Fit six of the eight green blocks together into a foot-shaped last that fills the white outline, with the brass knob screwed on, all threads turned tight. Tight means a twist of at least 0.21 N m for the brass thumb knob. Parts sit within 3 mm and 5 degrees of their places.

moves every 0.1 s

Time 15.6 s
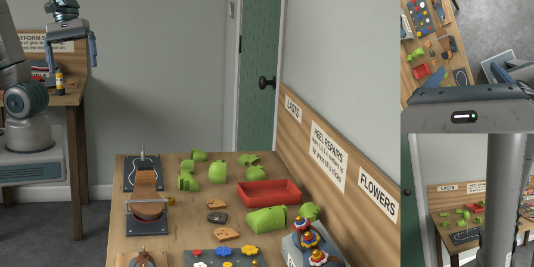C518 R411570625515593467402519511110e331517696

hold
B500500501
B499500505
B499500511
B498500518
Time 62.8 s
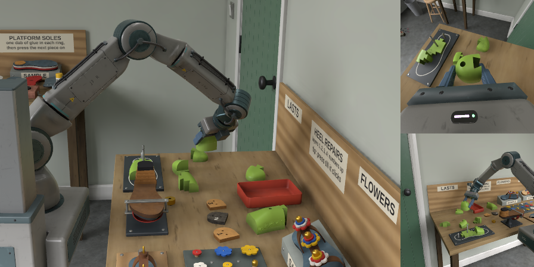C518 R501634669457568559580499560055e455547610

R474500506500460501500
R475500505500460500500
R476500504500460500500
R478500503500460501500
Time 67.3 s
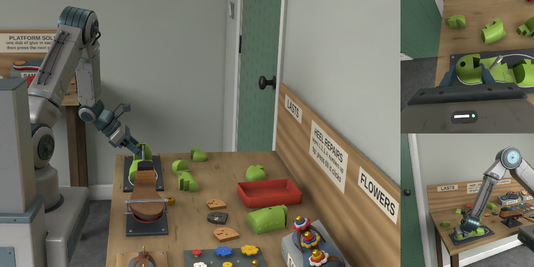C518 R452658697573568509512500401055e412543646

R500501499
hold
hold
R500501499500501500510
hold
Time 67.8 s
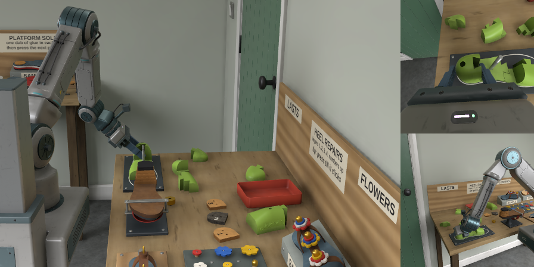C518 R452658697573568508511500401065e412544646

hold
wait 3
R500487501
R501474501
R501462500
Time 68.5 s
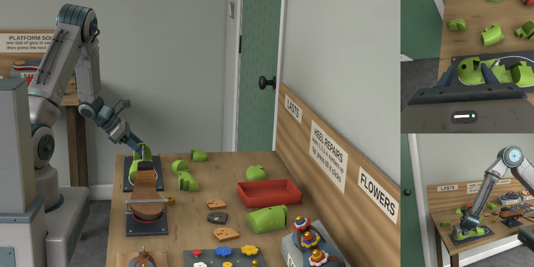C518 R452653697573568508511500401065e411541643

R503459498500499502509
R512467494499497509500
R523480488497495517500
R533493484495492523500
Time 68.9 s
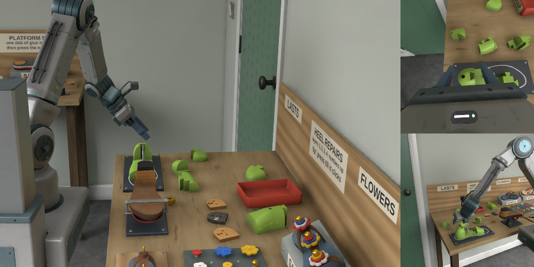C518 R457639695563577509515500401065e414531629

R537501482495491527500
R539505481494490528500e556507466
R539505480493490528500
R537509480492491526500
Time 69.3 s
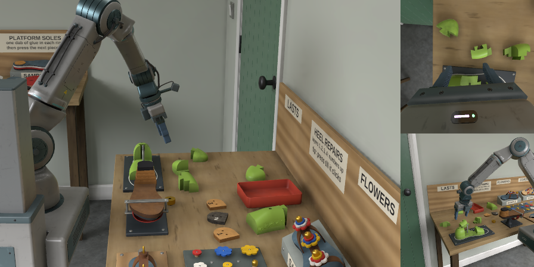C518 R473640686526596507528499404074e435533615

R531513482493491523500
R521519487495493516500
R512520492497496509500
R504514497498499504500
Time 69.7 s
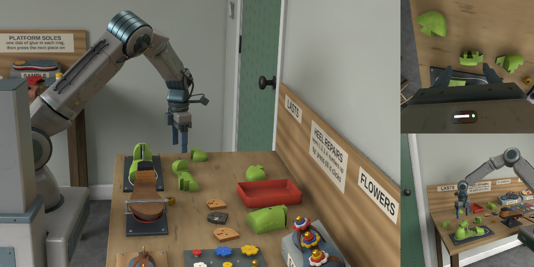C518 R483647681501600501537500407074e452544611

R501507499
hold
hold
hold
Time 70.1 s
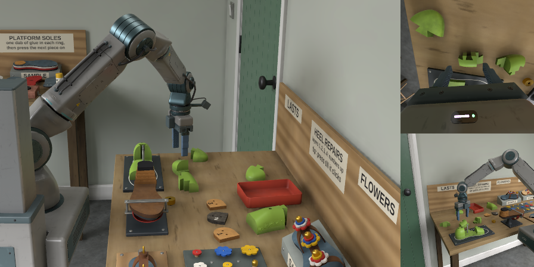C518 R483649680500600500537500407074e454546611

R500509500499499500500
R501519500
R501527500499500500500
R500527500
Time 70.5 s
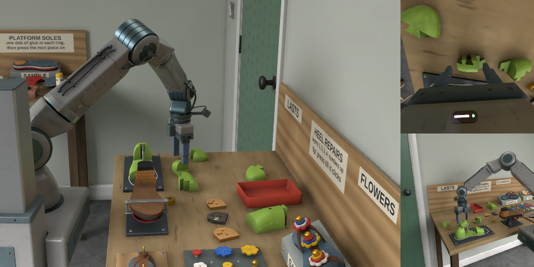C518 R483658680500600499538499407074e456549614

R499521500
R500513500
R500506499
hold
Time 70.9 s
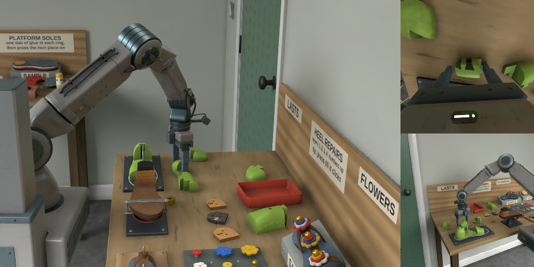C518 R483663680500600499538499407074e457552616

R500500500
R500500500500500500464
hold
hold
hold
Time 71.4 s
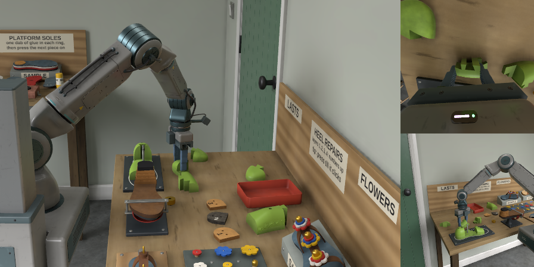C518 R483663680500600499538499407051e457552616

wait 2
R500488500
R500474500
R500459500500502499500
R499453499500505500500
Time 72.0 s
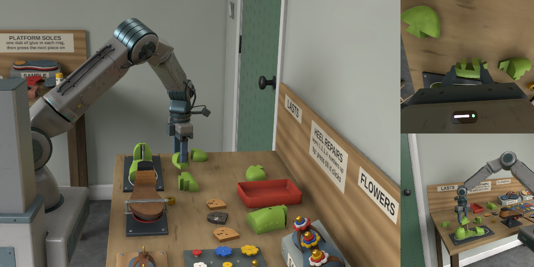C518 R484653680501600499537499407051e454547613

R496456498500515500500
R493465496500526500500
R491478494500534501500
R490489493500539501500
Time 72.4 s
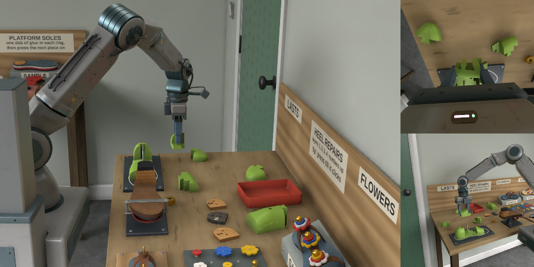C518 R481638679500600499503499400051e446538610

R490497493500542500500
R489499493500542500500
R489499493500542500500e486491501
R490499493500543500500
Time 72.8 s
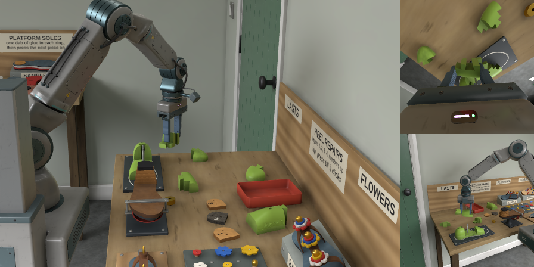C518 R476637676500600500444500417051e439533611

R490500493500543500500
R489500493500543500500
R489500492500543500500
R490500492500543500500
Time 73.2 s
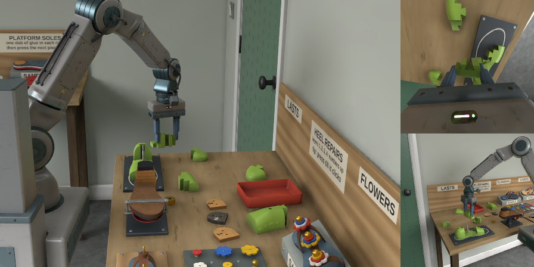C518 R472637673500600501405500468051e432529612

R490499493500542499500
R489500493499542499500
R489499493499543500500
R490500492500543500500
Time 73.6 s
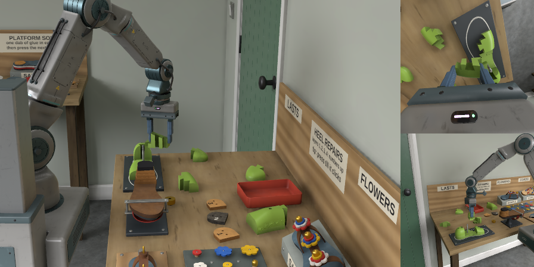C518 R467637669501600500405501530051e425526613

R490500492500543500500
R489500492500543500500
R489499493500543499500e488495499
R490500493500542499500
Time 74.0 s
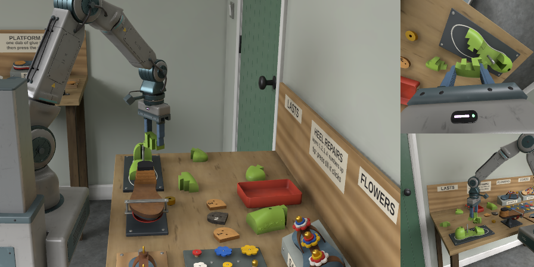C518 R463637666502600499442501581051e419524613

R491505493499539500500
R491510494499535500500
R494517496500524500500
R497520498500512500500
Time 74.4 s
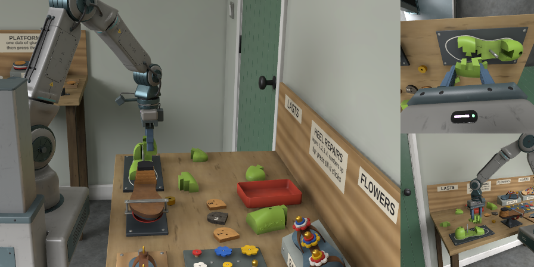C518 R459641664501600498487502599051e416524615

R499515499500504500500
R500506500
hold
hold
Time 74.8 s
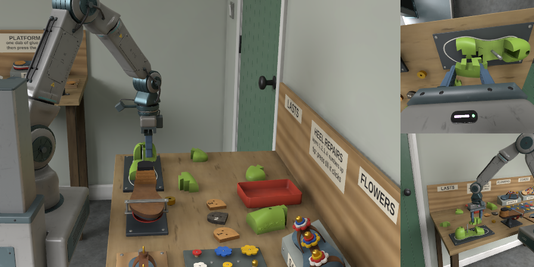C518 R459645664501600498491502600051e417525617

R500500500
hold
hold
R499504499501500500500
R499509499503499501500
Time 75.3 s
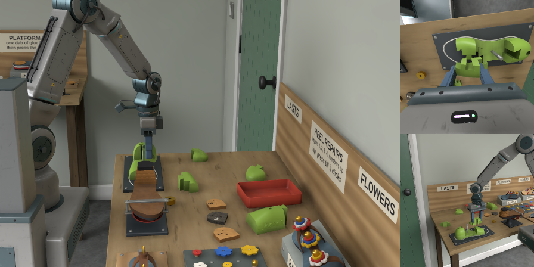C518 R459646663501600499491501600051e417526617

R499514499
R500514500
R500510501
R500504500
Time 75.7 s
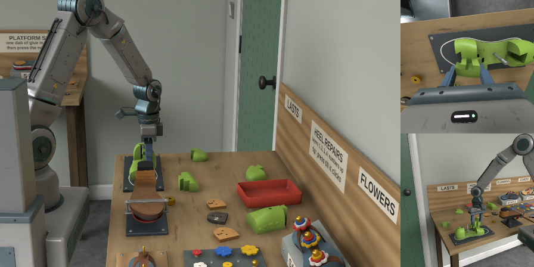C518 R459651663500600501490499599051e420527619

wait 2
R500500500
hold
R500501500
R500507500
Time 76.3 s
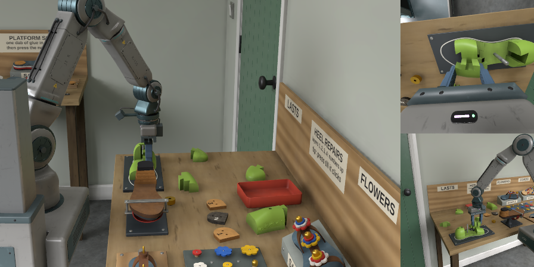C518 R459652663500600501490499599051e420528620

R500513500500499500500
R500513500
R500511499
R500511499
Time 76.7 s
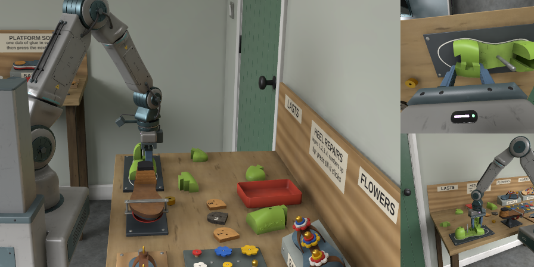C518 R459658663500600501489499599051e422530622

R500511500
R500508500
hold
R500501500
hold
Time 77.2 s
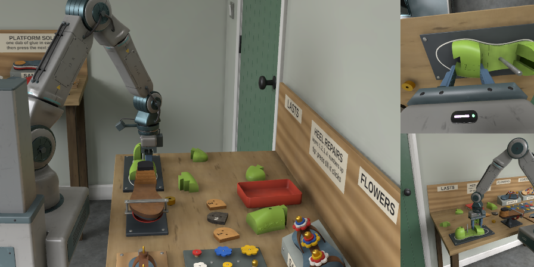C518 R459660663500600500489500599051e424531624

hold
R500501500500500500510
hold
hold
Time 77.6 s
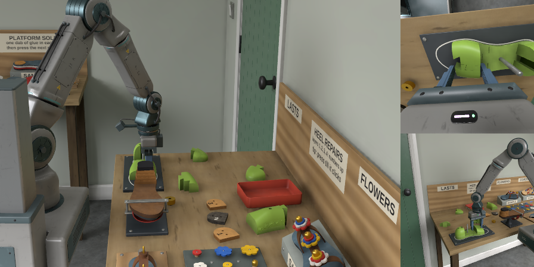C518 R459661663500600500489500599061e424532624

hold
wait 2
R500487501
R500474500
R502464498500502500500
